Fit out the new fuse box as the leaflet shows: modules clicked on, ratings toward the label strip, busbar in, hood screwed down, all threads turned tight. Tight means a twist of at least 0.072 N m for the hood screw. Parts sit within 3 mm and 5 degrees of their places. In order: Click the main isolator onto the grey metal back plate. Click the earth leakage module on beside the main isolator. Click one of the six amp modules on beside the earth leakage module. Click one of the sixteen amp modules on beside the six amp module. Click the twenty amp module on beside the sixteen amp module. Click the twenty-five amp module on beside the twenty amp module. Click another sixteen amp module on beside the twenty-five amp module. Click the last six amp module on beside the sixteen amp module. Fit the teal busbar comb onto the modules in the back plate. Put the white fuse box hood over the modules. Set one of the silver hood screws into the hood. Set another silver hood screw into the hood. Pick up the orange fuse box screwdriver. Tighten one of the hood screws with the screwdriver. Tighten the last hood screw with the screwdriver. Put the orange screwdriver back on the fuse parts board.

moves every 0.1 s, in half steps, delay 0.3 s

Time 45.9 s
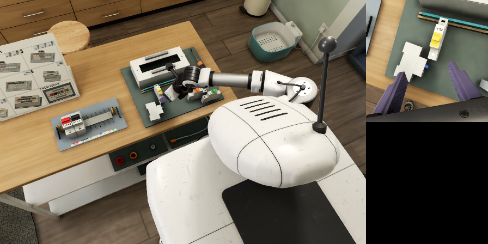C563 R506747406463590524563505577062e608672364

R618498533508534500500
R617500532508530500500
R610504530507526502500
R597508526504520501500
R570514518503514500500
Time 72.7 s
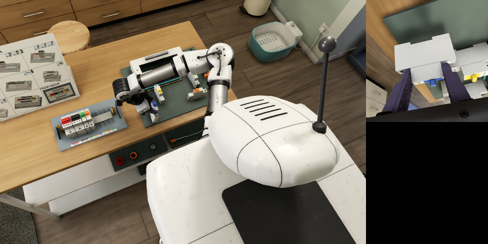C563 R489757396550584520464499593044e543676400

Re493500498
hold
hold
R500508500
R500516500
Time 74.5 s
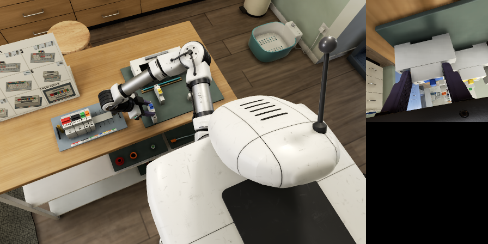C563 R487762396565572525464500593054e526676400

hold
R500492500496500510500
R500486500490500524500
R501486501484500544500
R501492501478500558500
R501494501473500565500
R500496500473500567500e669536476
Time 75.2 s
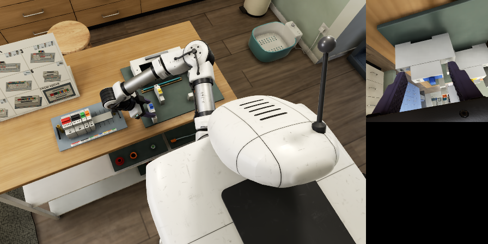C563 R487760396559577523464500593062e531675400

R499496499473500567500
R499498499472500569500
R499500499472500569500
R500504500473500567500
R500506500473500567500
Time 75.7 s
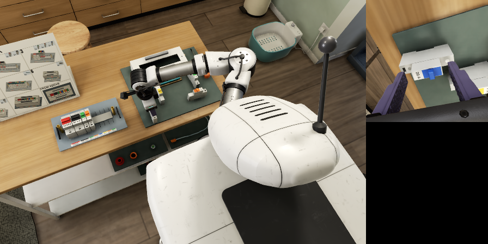C563 R487759396509600504464500593062e570679395

R499504501473502567500
R499504501475502563500
R499506501478500555500
R499510499485500539500
R499514499491500522500
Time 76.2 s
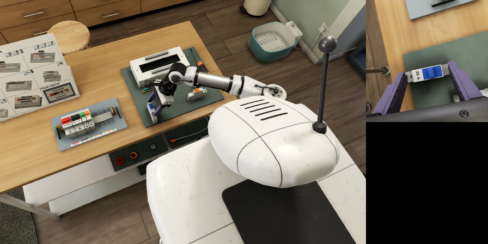C563 R487759396451585481464499593062e601708376

R499510499496500510500
R500504500
hold
hold
R500500500500500500460
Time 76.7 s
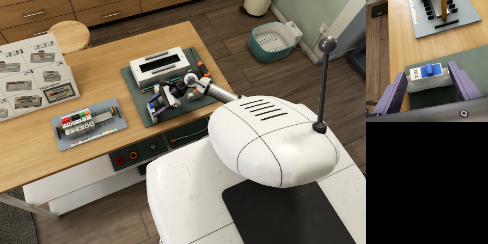C563 R487761396427563473464499593062e606728364

R500500500500500500460
R500500500500500500460
hold
R500500500500500500460
R500500500500500500490
R500496500500500500490
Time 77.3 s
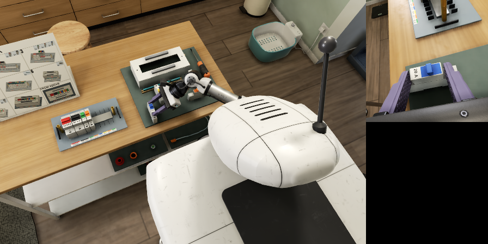C563 R487761396427563473464499593045e606728364

R499474499500500500490
R493446498
R470422495500498500500
R445410492
R418420487500496500500
R398442484
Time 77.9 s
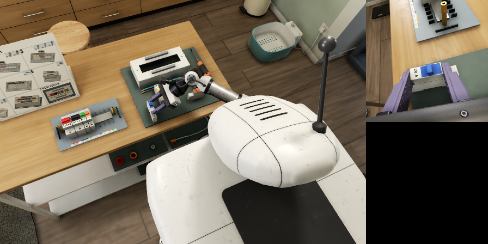C563 R487756396427563473464499593044e606726365

R384468484499498501500
R380484482499498501500
R379498484
R379508484501498501500
R381524484501498501500
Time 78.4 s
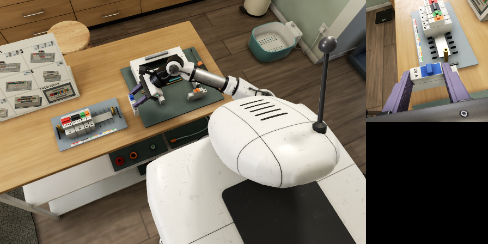C563 R465739393429563470462500592044e592715383

R389540482501498501500
R408558486
R432572490500500500500
R462568495
R484552498
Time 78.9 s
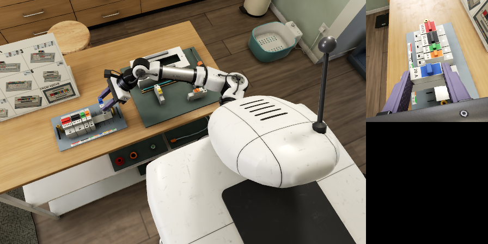C563 R434742388429563468459500591044e566713397

R497528500
hold
R501502501
hold
hold
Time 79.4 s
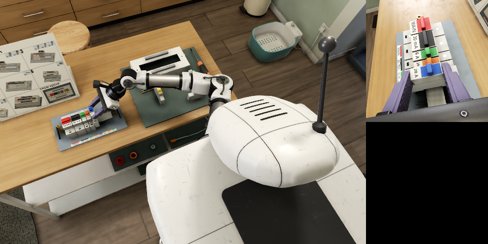C563 R425756387429563468459500591044e556719398

R500504500
R499510499
R499512499
R500512500
R501514501
R500516500
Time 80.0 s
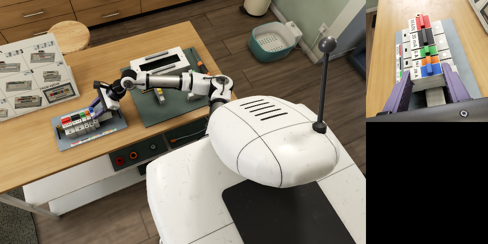C563 R425757387429563468459500591044e556720398

R500512500
hold
hold
R500510500
R500516500
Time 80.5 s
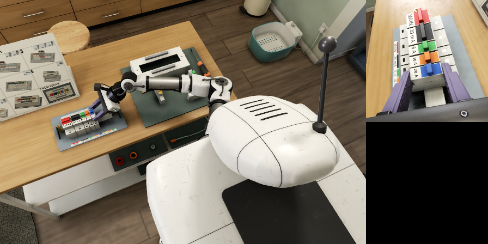C563 R424760387429563468459500591044e556722398

R500524500
R500528500
R500530500
hold
R499520499
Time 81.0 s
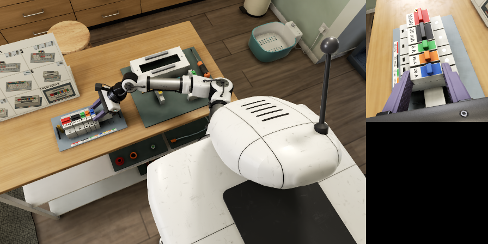C563 R425760387428561468459500591044e557723397

R499510499
R499504499
R500498500
hold
hold
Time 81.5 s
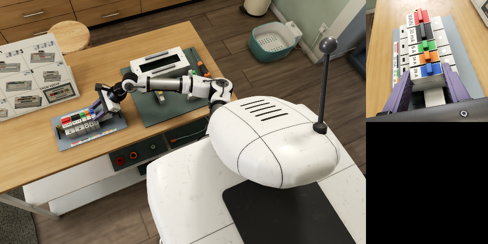C563 R424760387428561468459499591044e557723397

R500498500501500499518
hold
hold
hold
hold
hold
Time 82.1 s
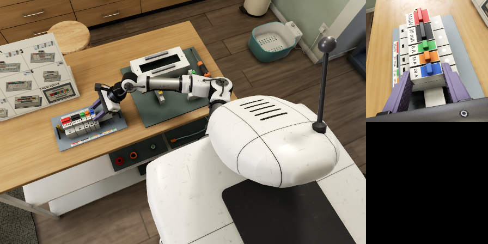C563 R424760387428562468459500591044e557722398

hold
hold
R506480503500500497500
R517458509503500492500
R545448521512500475500
R574452534519500457500
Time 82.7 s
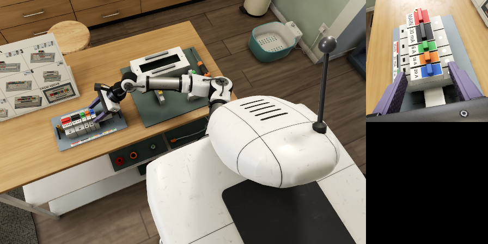C563 R424760387429563469459499591062e556721398

R598464547527500441500
R609480553531500428500
R615492556535500421500
R615496556535500419500
R618496556537500417500
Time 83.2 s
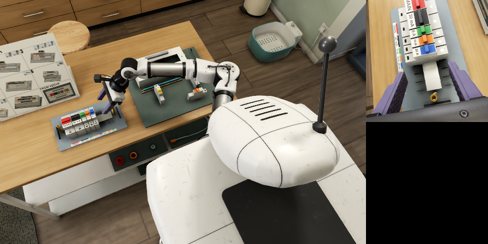C563 R438750393449583478459500591062e559698401

R618494556537500417500e438438490
R619492557535500421500e448468495
R616492557534500426500e453478495
R606494553528500437500e463476494
R591500543522500451500
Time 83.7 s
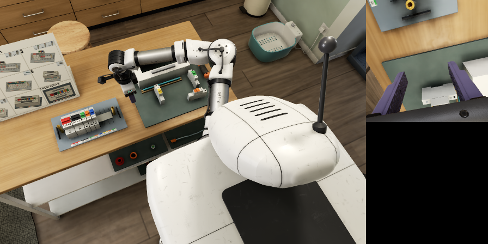C563 R468748407516598507459500591062e547670398

R566508531513500471500
R541514519507500485500
R521510510
hold
hold
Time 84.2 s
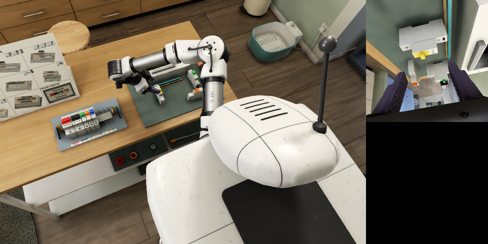C563 R492748419559577526460499591062e540666397

hold
R497518500
R497534500500502500500
R500548500
R500548500
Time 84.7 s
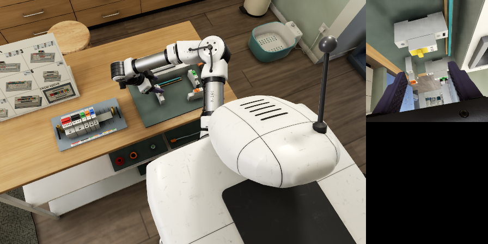C563 R495749420561575527460499591062e541666397

R500542500
R500532500
R500518500
hold
hold
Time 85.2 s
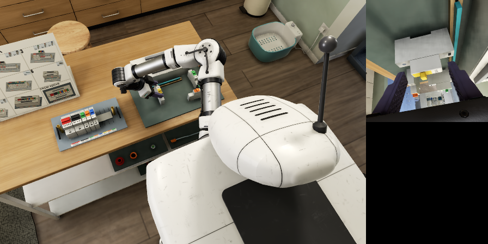C563 R495760420561575527461499592062e538673400

hold
R500500500500500500460
R500500500500500500460
R500500500500500500460
R500500500500500500460
R500500500500500500460
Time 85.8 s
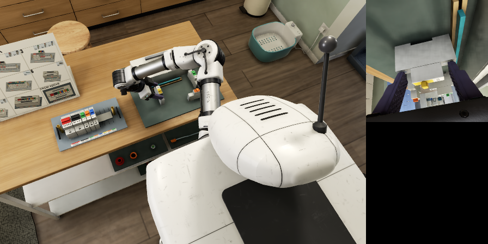C563 R495762420561575527461499592062e538674400

R500500500500500500490
R500486500500500500490
R497462500500500500490
R489438494505512511500
R473422487518536530500
R461424479523556544500
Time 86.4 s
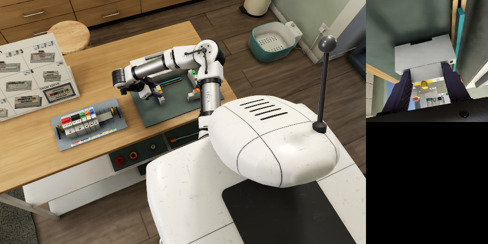C563 R495760420561575527460499592044e538674400

R452438476526566550500
R445458475523572550500e531494495
R443472472517576550500e534526506
R441480471510578548500e531534509
R443486472508580545500
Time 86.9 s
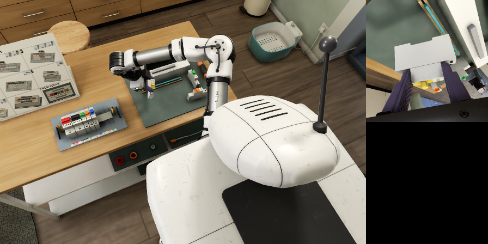C563 R486743416544588519504477597044e545664396

R441490473502582542500
R443494472496584540500
R443496472492584538500
R443498472487584535500
R441500471482584534500
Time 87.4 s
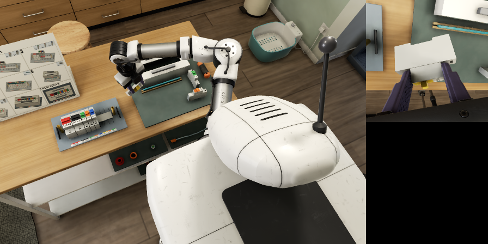C563 R471739408513599505574487566044e552669397

R441502471477584531500
R441502471470582529500
R440504472464580526500
R440506472460580525500
R437512469456578520500
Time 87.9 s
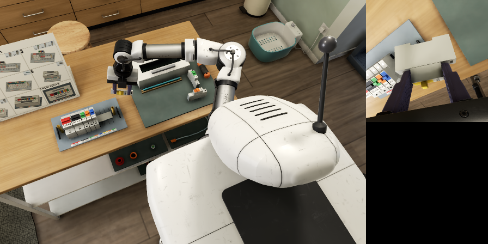C563 R456738401482598491598518497044e556673398

R437520469450574520500e500528506
R436532468446572519500e496536507
R441546471447562515500
R450564474457546511500
R465566484472530505500
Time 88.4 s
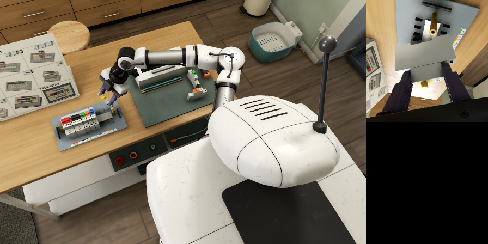C563 R439741394452585477567519428044e557681399

R482556490
R494536497
R500518500
hold
hold
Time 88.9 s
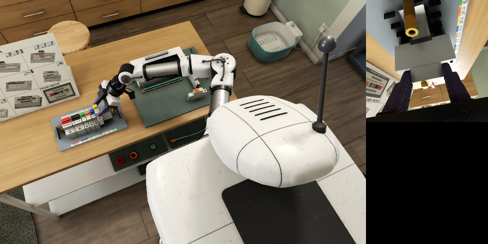C563 R430755389439574472541500409044e554692401

hold
R500504500
R500510500
R500512500500500503500
R499512499
R500514500
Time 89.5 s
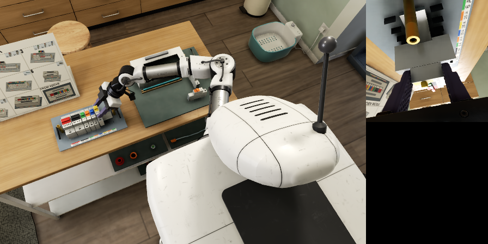C563 R430757389439574472541500409044e553693402

R500516500
R500510500
hold
hold
R500510500
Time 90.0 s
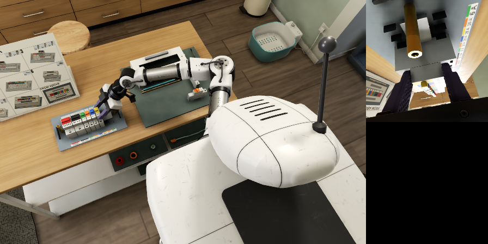C563 R429761389438573472541500409044e553696402

R500516500
R500524500
R500530500500500497500
R500530500
hold
R500520500
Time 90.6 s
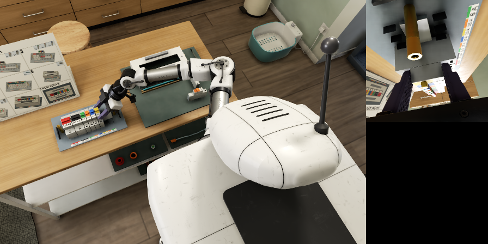C563 R430761389437573472541501409044e554696402

R500510500
R500504500
R500500500
R500498500
hold
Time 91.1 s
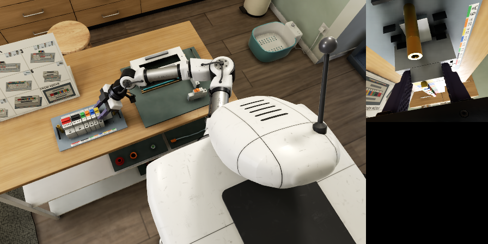C563 R429761389437573472541500409044e554697402

R500498500501500496500
hold
hold
R500498500500500500518
hold
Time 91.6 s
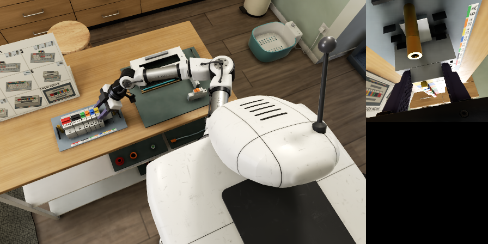C563 R429761389438574472541500409044e553696402

hold
hold
hold
hold
hold
hold
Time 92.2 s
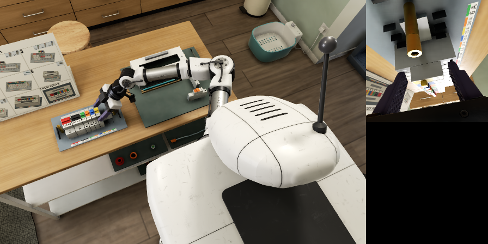C563 R429761389438574472541500409062e553695402

R508478503506496500500
R520454506513488502500e526482495
R546442514530466505500
R572448523545444509500
R584462527555432511500
R583478526556426510500
R577488523555424508500
